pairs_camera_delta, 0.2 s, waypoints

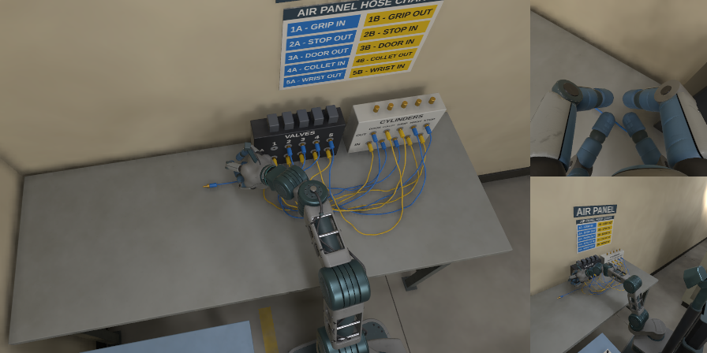R -81 -37 1240, -56 -20 80, 81 7 59, 24, tips 0 -22 156, 20 0 155, 0 21 155, -20 0 155. Base. Camera 1226, 1 -45 -89

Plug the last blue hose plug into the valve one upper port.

position x=-42 y=+9 z=+15 rotation rx=-0.8 ry=-6.0 rz=-13.8 grip=+6 thumb thumb_x=+0 thumb_y=-4 thumb_z=+2 index index_x=+5 index_y=+0 index_z=+3 middle middle_x=+0 middle_y=+5 middle_z=+3 ring ring_x=-6 ring_y=+0 ring_z=+3 | base forward=+0 left=+0 turn_left=+0.0
